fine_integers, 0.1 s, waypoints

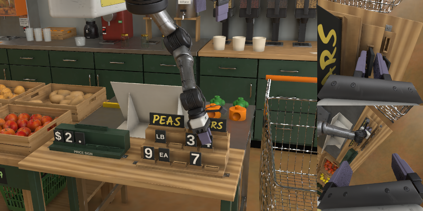R 450 -69 620, -1 27 -96, 75 -63 -19, 94. L 418 70 113, 35 0 -94, 0 -100 0, 20. Camera 666 -1267 741, -30 89 -34, 95 31 -3
44952,-6939,62012,-26212,-11916,-1472,9400,41828,6980,11335,30884,14,5653,2032

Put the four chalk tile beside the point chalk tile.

44942,-6945,61978,-26216,-11910,-1471,9400,41880,6949,11440,30939,-14,5582,32
